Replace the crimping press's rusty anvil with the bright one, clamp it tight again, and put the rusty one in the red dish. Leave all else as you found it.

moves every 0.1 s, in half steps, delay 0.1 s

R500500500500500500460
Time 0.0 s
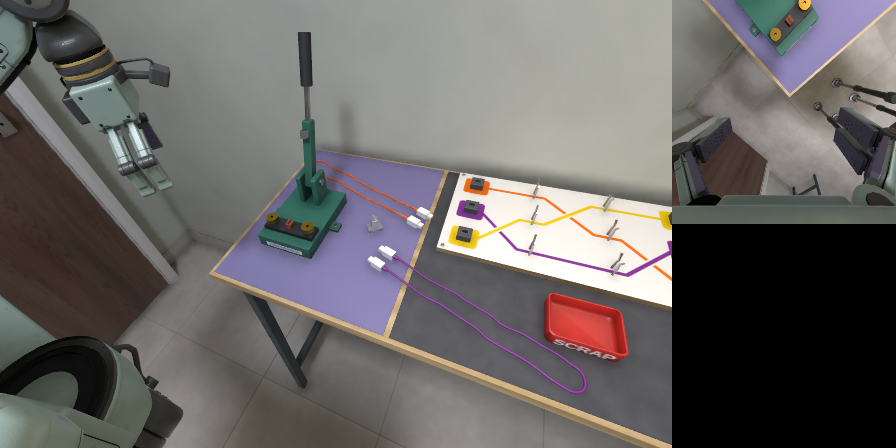C546 R421567354503600504539502408120e357553306

R501500502502506499460
R504500503503514496460e496504497
R507502505504522495460e495498487
R508502507507530492460e492506493
R508502507509536491460e490522506
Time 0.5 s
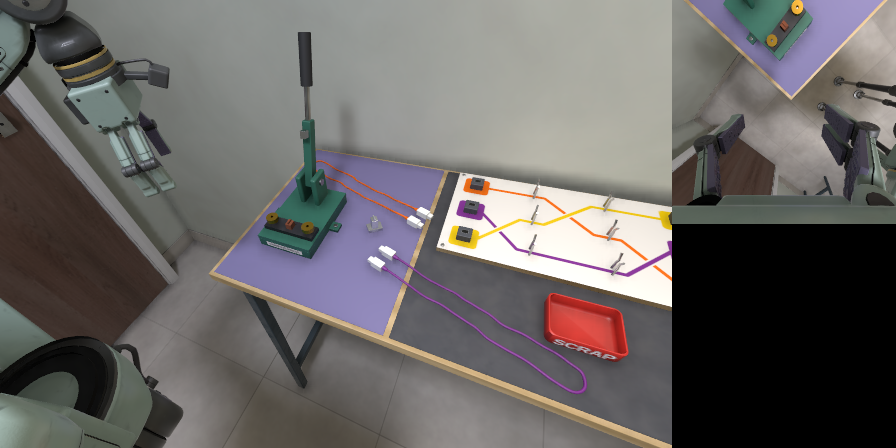C546 R422567355506600505530503405096e357553305

R509502509509538491460e491516500
R511502508509538491462e493512495
R510502506509536491500e492522507
R510502506507536492500e492520507
R511504508507536492500e494508497
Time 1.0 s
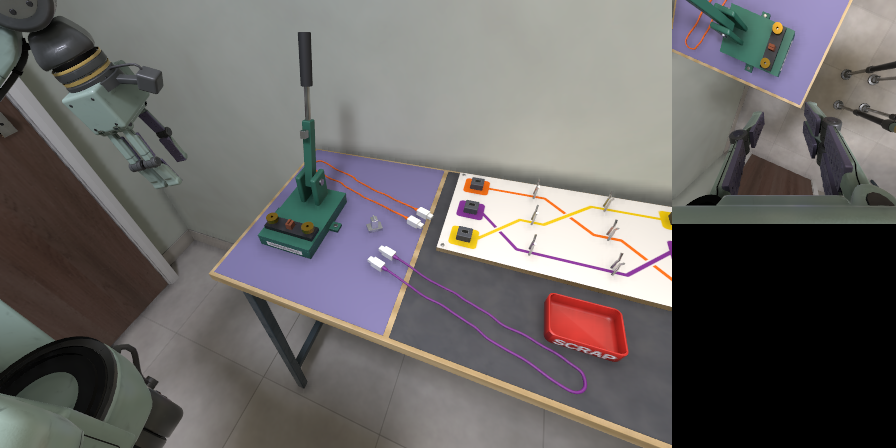C546 R425568357518598509493511401046e355558306

R511502508508536489500e494516501
R510502506508536489500e494524510
R508502507509536491500e495514503
R510502506509536491500e497510504
R510502506507536492500e498520513
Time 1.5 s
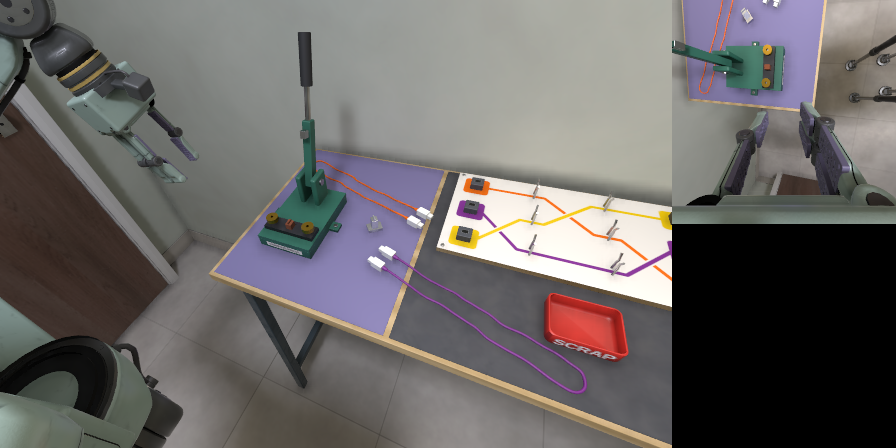C546 R428569359530595508462520410040e353562306

R509502509507536492500e499514510
R509502509509536491500e498510505
R510502506509536491500e501520513
R510502506509538491500e501518513
R510502506509536491500e501506506
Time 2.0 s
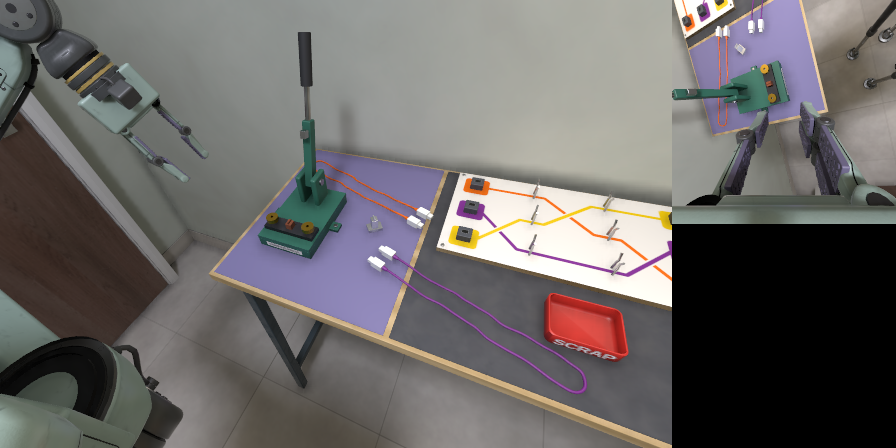C546 R430569361540592503436530430040e353566309

R510500506507536492500e502512512
R510502506507536492500e506516519
R511504508509536491500e504506511
R508502507509536491500e504508511
R509500504509536491500e507504512
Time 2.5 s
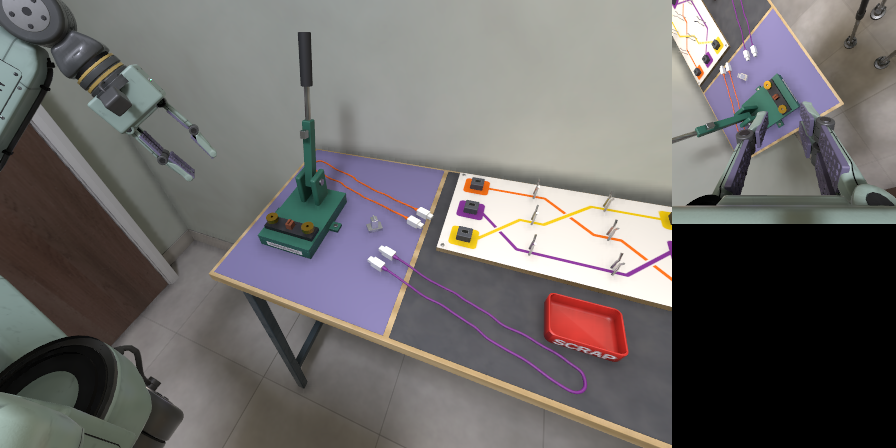C546 R433570363547588495419541457040e354569313

R510502506507536492500e509498511
R510502506507536492500e511506519
R508502507509536491500e511512524
R507502505507532492500e509500511
R505502502505526493500e507490505
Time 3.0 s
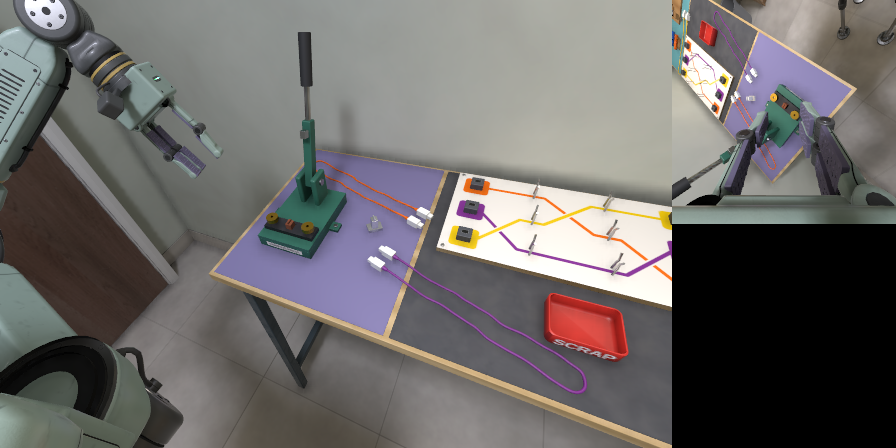C546 R436570364551585485414550490040e356571317

R503500501503514496500
R501500502
hold
R501500502500500500500
hold
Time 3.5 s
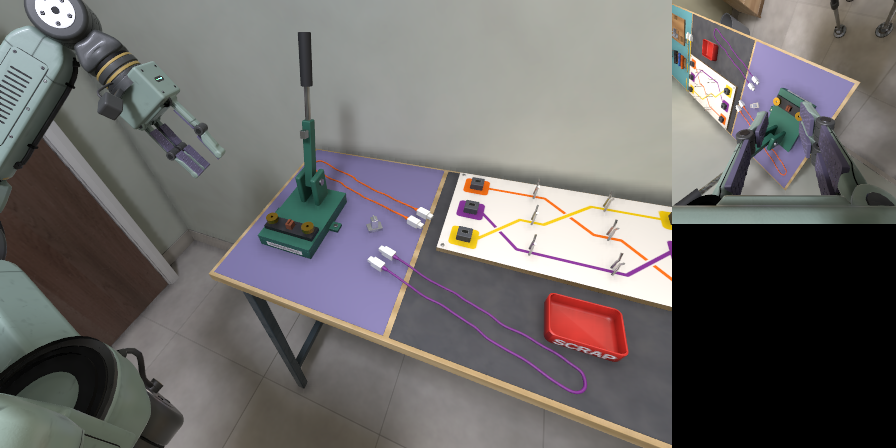C546 R436570365551584481414552498040e357570318

hold
R502504499501500502500
R508520502504502507500
R517540506506504515500
R526560510511506524500
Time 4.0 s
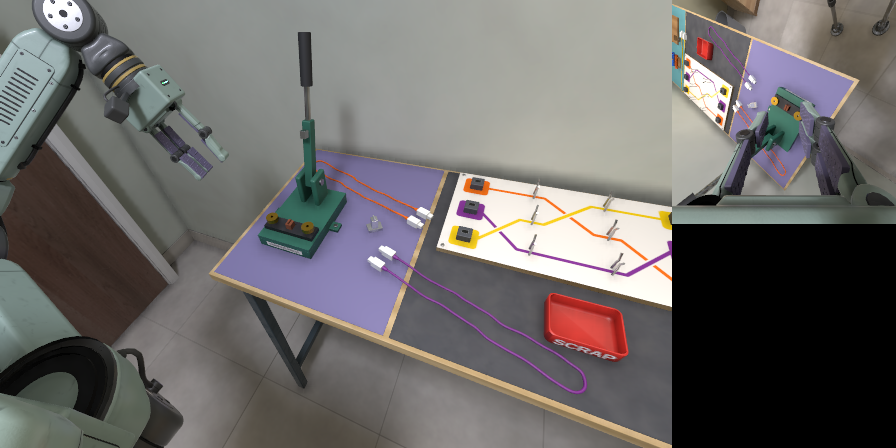C546 R437573365548586482413549500040e358570319

R530570513515506531500
R530570513516506532500
R527564512514506533500e529470518
R525558511515508535500
R522552511516508532500
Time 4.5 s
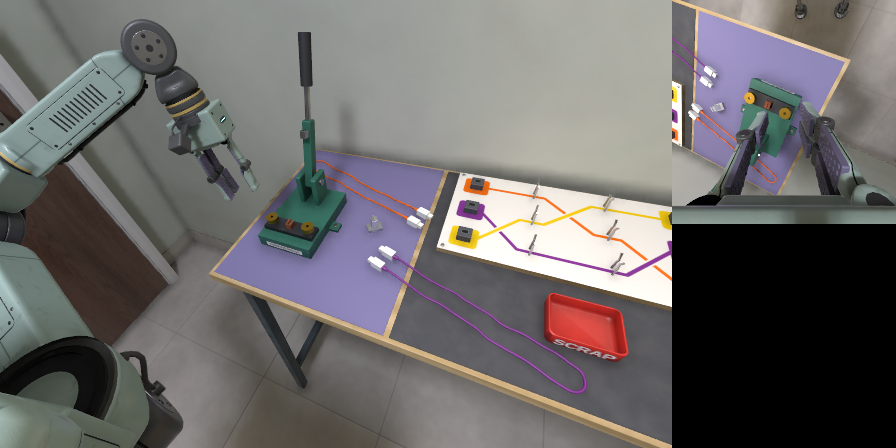C546 R445591368520597491403521510040e364566324

R521550509516506528500
R518544508513504523500
R513528507505502513500
R509516504
R504508503
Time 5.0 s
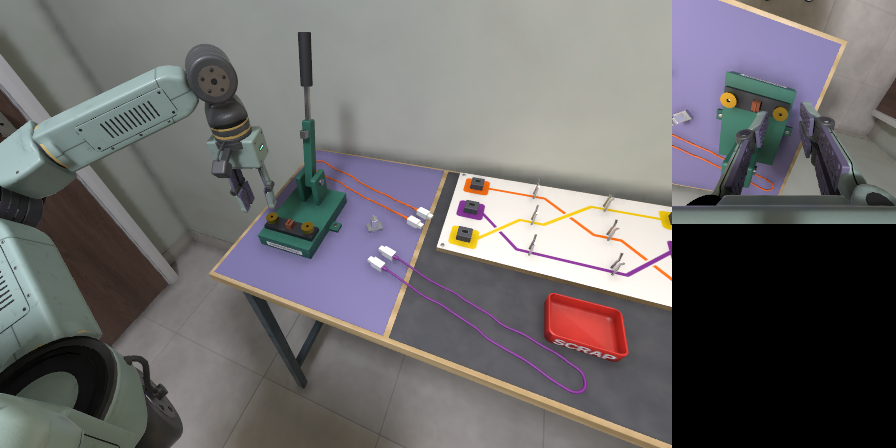C546 R450602371500600500401500515040e372560329

R502506499
hold
hold
hold
R502506503500506500496
R504514507500514500500
